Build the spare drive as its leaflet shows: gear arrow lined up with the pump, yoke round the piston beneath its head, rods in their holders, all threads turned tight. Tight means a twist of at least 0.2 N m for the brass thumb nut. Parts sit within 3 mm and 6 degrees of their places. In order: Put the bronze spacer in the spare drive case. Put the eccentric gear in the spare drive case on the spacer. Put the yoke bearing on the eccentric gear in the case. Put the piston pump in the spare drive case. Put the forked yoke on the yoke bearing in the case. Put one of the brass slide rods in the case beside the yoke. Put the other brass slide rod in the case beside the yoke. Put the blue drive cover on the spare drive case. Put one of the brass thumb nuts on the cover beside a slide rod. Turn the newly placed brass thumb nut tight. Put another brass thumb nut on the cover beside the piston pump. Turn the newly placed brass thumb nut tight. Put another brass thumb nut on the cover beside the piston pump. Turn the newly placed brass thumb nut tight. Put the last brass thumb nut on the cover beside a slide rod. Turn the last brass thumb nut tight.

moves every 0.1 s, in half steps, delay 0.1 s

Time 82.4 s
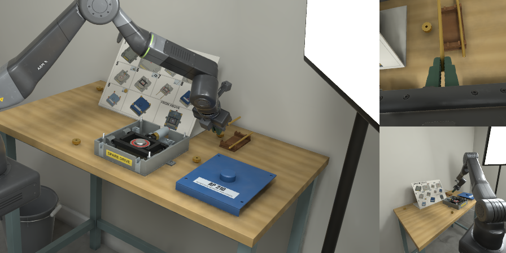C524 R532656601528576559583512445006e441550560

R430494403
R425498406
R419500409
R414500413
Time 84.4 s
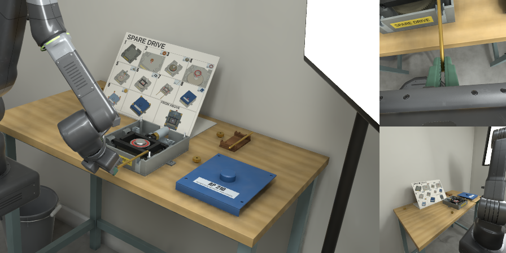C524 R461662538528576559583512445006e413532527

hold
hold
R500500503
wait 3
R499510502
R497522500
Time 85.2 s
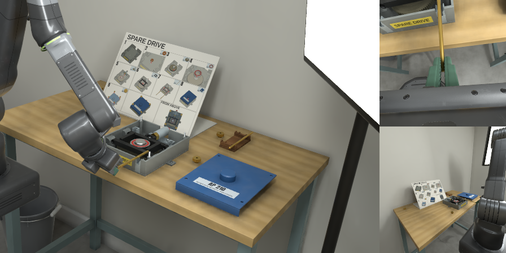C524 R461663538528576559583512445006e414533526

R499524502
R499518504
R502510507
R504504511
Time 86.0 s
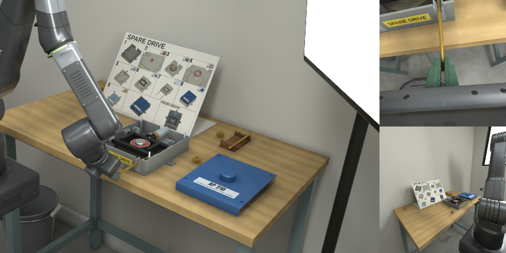C524 R463668541528576559583512445006e419535527

R520498532
R525500539
R527500543
R527498543
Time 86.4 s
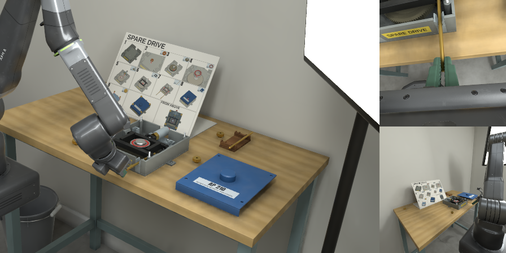C524 R468668549527576559583512446006e421536532

R520498535
R514498524
R510498519
R510498516
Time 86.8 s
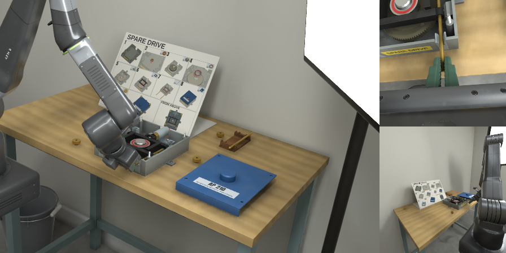C524 R472668555527576559583512446006e422536535

R510498516
R508498515
R504500511
hold
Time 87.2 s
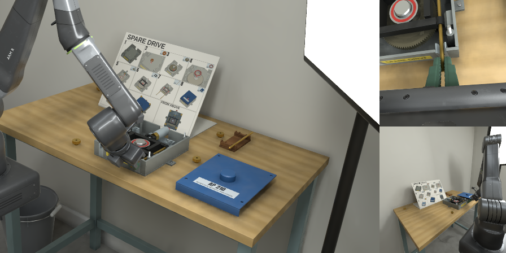C524 R474668559527576559583512445006e423536537

R497498500
hold
hold
hold
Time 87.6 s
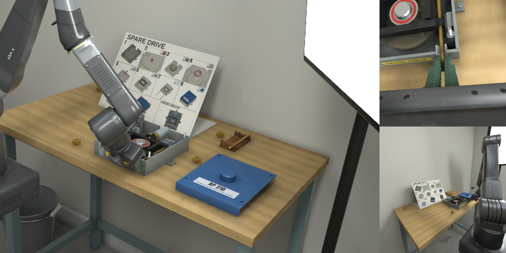C524 R474668559527576559583512445006e423536537

R499500502500500500510
R498500499
R490498487
R484498476
R479498472
R482498475
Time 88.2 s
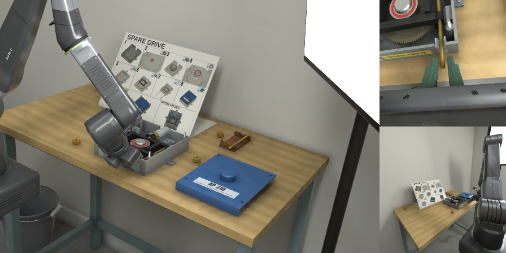C524 R472668554527576559583512445016e422536534

R489498485
R495500496
hold
R499500502499500502484
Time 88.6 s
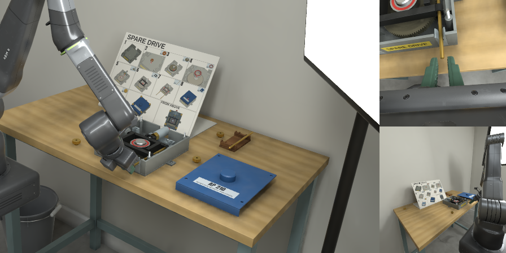C524 R470668552527576559583512445016e422536533

hold
hold
hold
hold
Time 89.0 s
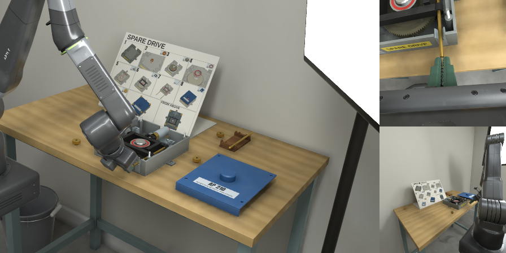C524 R470668552527576559583513445000e422536533

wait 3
R500498503
R503498505501500498500
R505500509
R504500511
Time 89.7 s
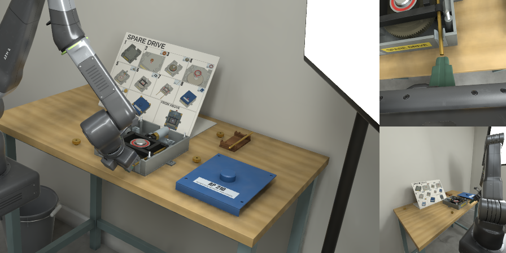C524 R471668553527576559583513445000e422536534

R504498511
R505498509
R505498509
R505500509
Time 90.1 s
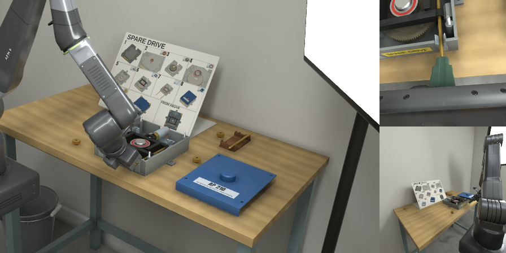C524 R472668555527576559583513445000e422536535

R505500509
R504500511
R504498511
R504498511
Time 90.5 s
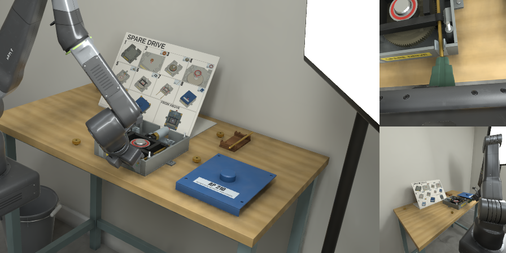C524 R474668557527576559583513445000e423536536

R505500509
R505500509
R502500507
hold
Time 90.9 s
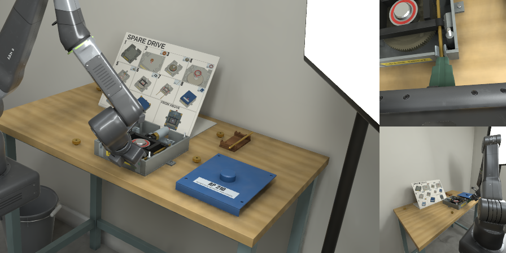C524 R475668559527576559583513445000e423536537

hold
R494480495498498499500
R495458493
R524444512
R560446540498500499524
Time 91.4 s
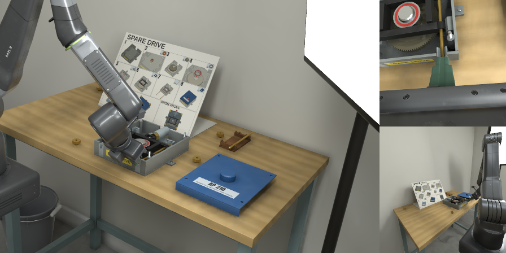C524 R475662558527576559583512446000e417533539

R588464560497500497500
R600484568497500495500
R603494570497500495500
R603498570498500496500
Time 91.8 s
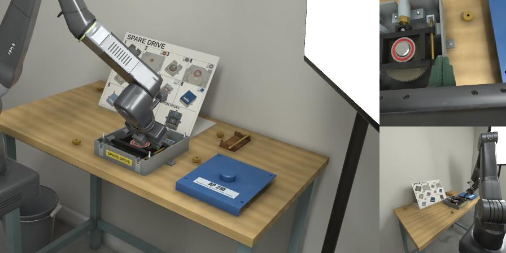C524 R495655571529577557584509446021e423536548

R603500570499500494500
R606500570498502493500
R606500570497502495500
R603500570497500495500
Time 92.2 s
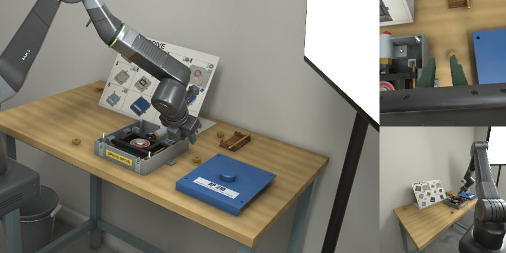C524 R518655587531577556584505446024e435545557

R603502567498500493500
R601506566498502493500
R591522560
R576538550498500496500
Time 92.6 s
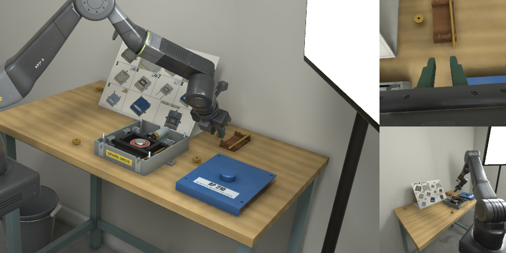C524 R540657602534577554584502446024e446558566

R545546527
R514546509
R498528499
hold
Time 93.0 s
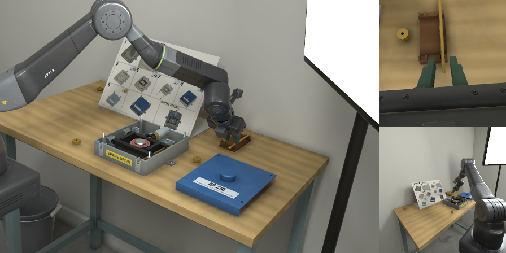C524 R549667608534577554584500446024e452566569

hold
R498498499
R498500499
R497506497501502498500
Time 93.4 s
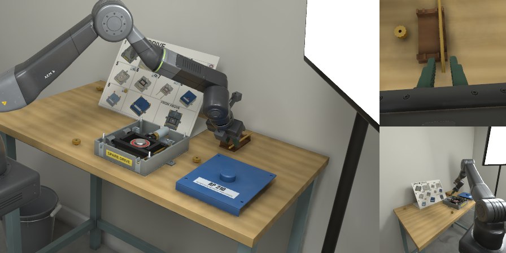C524 R549667608535577554584500446024e453566569

R497514497
R497516497
R497514500
R497508500
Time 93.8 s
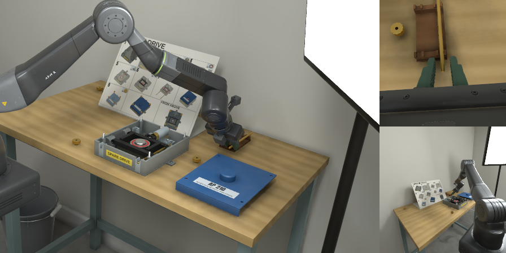C524 R549671608536576554583500445024e454568569

hold
hold
R497498497498502499476
hold
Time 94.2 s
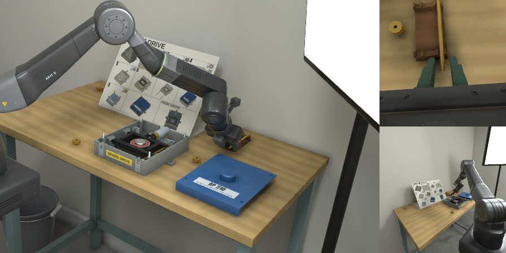C524 R549671607536577553583500444024e454568569

R497496500501500498500
hold
hold
hold
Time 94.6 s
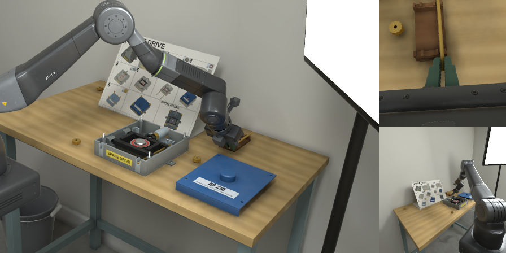C524 R549671608536576554583499445006e454568569

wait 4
R497496497
hold
hold
hold
R498476499499500502500
R494450498
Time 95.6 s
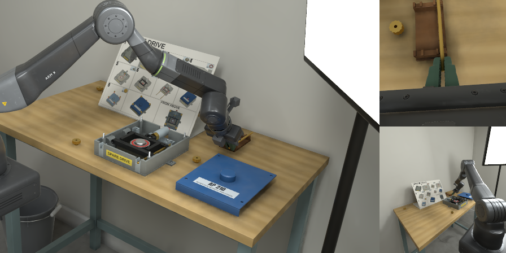C524 R548671607536576554583500445006e453567569

R482424493
R465410486
R434422473
R409446463
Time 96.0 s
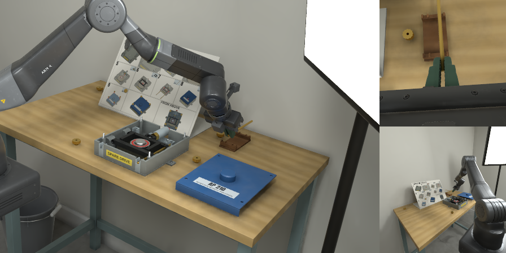C524 R543654605536577553583499445006e443554565

R395468457
R389482455
R388492453
R386496452
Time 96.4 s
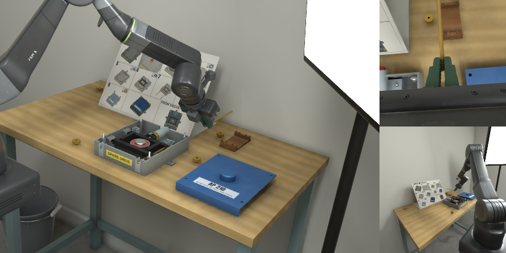C524 R521648595536577553583499444006e427539559

R385498454
R388500453
R388500453
R388500453
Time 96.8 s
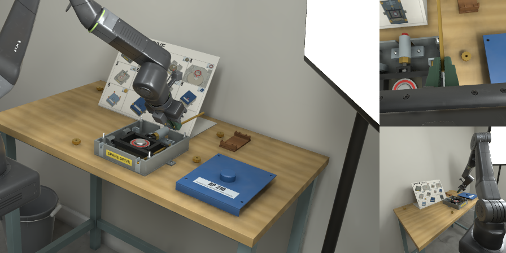C524 R496648585536577553583499445006e412530553

R387500455
R387500455
R388498453
R388498453
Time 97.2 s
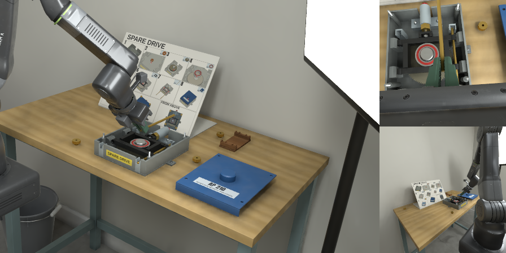C524 R472648575536577553583500445006e395524547

R387500455
R388502456
R392508457
R401518459500500500500
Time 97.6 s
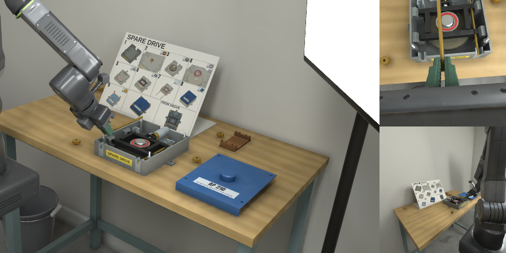C524 R448648565536577553583499445006e379521544

R419538466
R440556476
R467558486
R488548495
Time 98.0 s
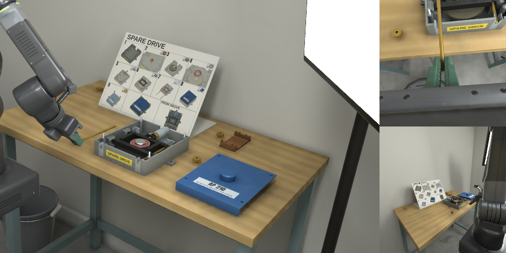C524 R432657558536576553583499444006e388523539

R497528500
hold
hold
hold
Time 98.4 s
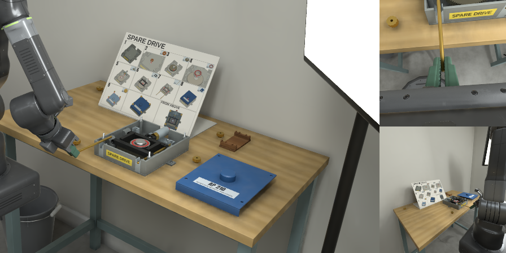C524 R431662558536577553583500445006e395524537

hold
hold
R500500503
R502500504
hold
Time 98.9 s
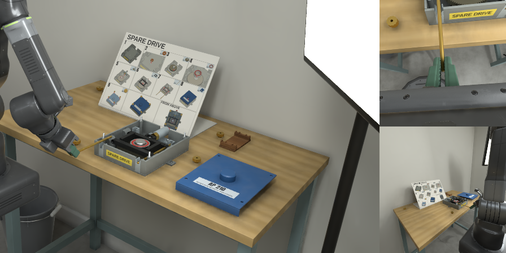C524 R431662558536577553583499445006e395524537

hold
R499500502
hold
R499506502
R497518500501498498500
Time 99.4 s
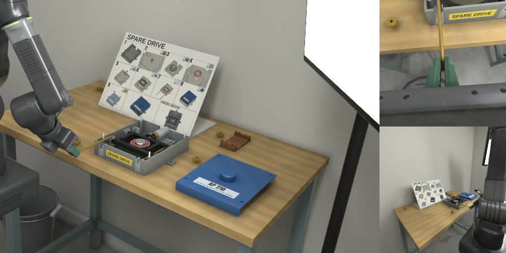C524 R431663558536577553583499445006e396525536

R497524500
R499520502
R499514504
R504508508
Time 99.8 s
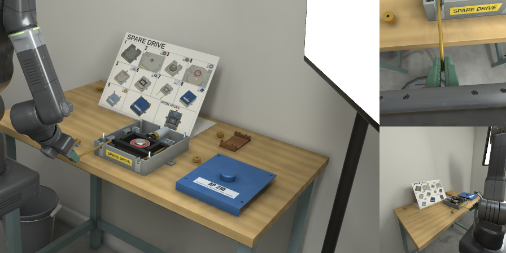C524 R431667558536576554584499445006e405528532

R507504511
R507500514
R507500516
R510500519
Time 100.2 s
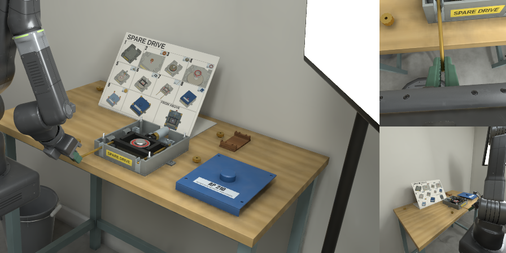C524 R433668561536576554584499445006e407529533

R515500526
R522498536
R527500543
R528500544
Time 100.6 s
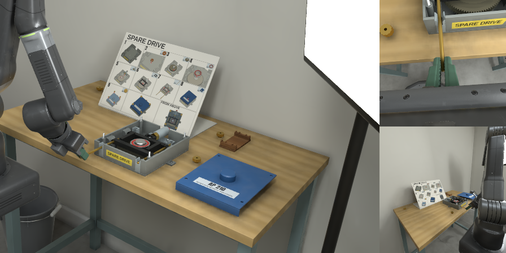C524 R438668568536576554584499445006e409529539

R523500538502500501500
R517498530
R513498522
R510500519
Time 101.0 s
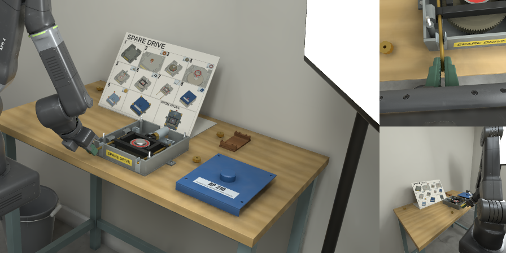C524 R442668575535576554584500445006e410529544

R510500516
R510498516
R507498514
hold
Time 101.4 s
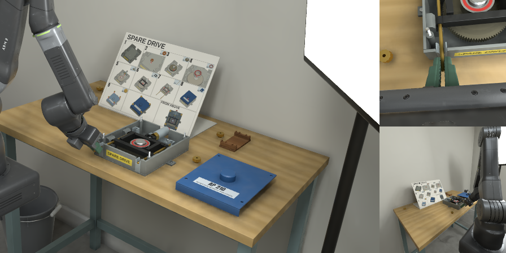C524 R445668578535576554584500445006e410529546

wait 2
R499500502
R499500502500500500510
R500500500498500499500
R497500497
R489498488
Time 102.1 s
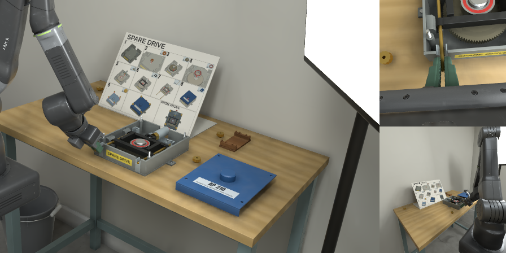C524 R445668578536576554584499445006e410529546

R482498477
R481498473
R482500475
R489500485
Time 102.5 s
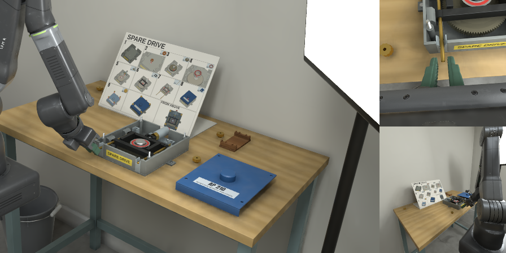C524 R441668573536576554584499445016e409529542

R495500496
hold
R499500502500500500484
hold
hold
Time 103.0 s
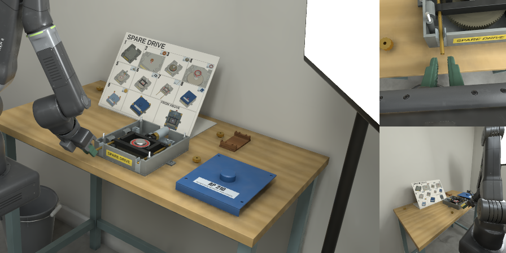C524 R441668572536576554584500445016e409529542

hold
hold
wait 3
R500500503
R502500507
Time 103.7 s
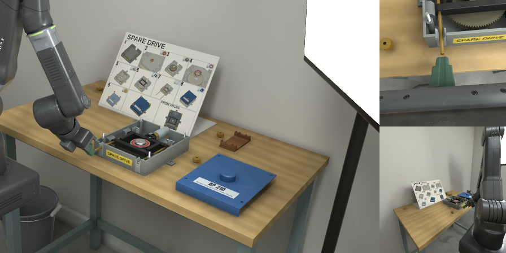C524 R441668572536576554584500445000e409529542

R504500508
R505498509500502500500
R505498509
R505500509
